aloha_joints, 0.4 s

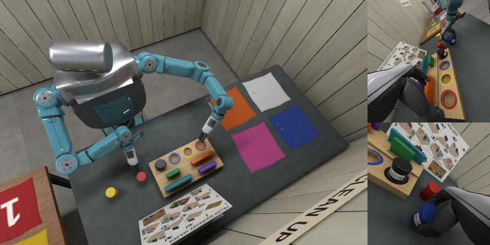R joints 70 15 -95 114 27 -105 110, 413 -26 845, 0 0 -100, 97 -26 0, 43, tips 15 16 124, 22 74 125, 4 75 125. L joints 43 64 -19 93 96 -82 -46, 479 382 974, 0 0 -100, -50 87 0, 75, tips 15 -2 124, 21 -92 125, 4 -92 126. Torso joints 294. Base. Camera 761 25 2016, -34 24 -91, 48 88 6
[0.746, 1.114, -0.338, 1.615, 1.674, -1.440, -0.805, 0.78, 0.015, -0.002, 0.124, 0.021, -0.092, 0.125, 0.004, -0.092, 0.126, 1.226, 0.265, -1.651, 1.996, 0.465, -1.839, 1.926, 0.45, 0.015, 0.016, 0.124, 0.022, 0.074, 0.125, 0.004, 0.075, 0.125, 0.294, 0.000, 0.000, 0.000]

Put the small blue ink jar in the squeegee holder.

[0.746, 1.114, -0.338, 1.615, 1.674, -1.440, -0.805, 0.78, 0.015, -0.002, 0.124, 0.021, -0.092, 0.125, 0.004, -0.092, 0.126, 1.229, 0.265, -1.647, 1.999, 0.468, -1.844, 1.925, 0.30, 0.016, 0.032, 0.122, 0.020, 0.063, 0.123, 0.004, 0.068, 0.124, 0.294, 0.000, 0.000, 0.000]
